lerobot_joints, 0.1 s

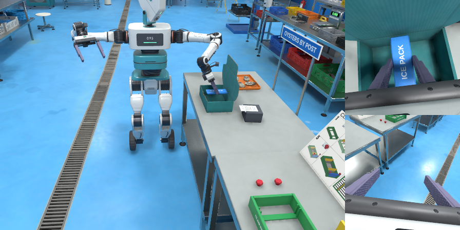R joints 107 89 -80 108 -73 62 -8, 515 -371 379, 71 40 -58, 49 -87 0, 128. L joints 101 59 -115 95 -108 91 128, 474 470 102, 0 47 -88, 100 0 0, 55. Torso joints 358. Base. Camera 2205 -39 972, -85 9 -52, 10 100 2
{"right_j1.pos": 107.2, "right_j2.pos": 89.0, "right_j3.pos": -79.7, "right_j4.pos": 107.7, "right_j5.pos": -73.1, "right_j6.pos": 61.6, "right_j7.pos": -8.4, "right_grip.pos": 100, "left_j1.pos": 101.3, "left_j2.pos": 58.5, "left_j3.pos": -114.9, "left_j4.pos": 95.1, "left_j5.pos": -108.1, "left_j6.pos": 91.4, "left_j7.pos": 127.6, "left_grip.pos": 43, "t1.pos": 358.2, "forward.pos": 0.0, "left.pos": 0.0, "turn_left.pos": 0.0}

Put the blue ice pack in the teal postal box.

{"right_j1.pos": 107.1, "right_j2.pos": 89.2, "right_j3.pos": -79.9, "right_j4.pos": 107.8, "right_j5.pos": -73.1, "right_j6.pos": 61.3, "right_j7.pos": -8.5, "right_grip.pos": 100, "left_j1.pos": 97.4, "left_j2.pos": 57.0, "left_j3.pos": -117.0, "left_j4.pos": 93.0, "left_j5.pos": -109.9, "left_j6.pos": 86.3, "left_j7.pos": 129.5, "left_grip.pos": 36, "t1.pos": 360.0, "forward.pos": 0.1, "left.pos": 0.0, "turn_left.pos": 0.0}
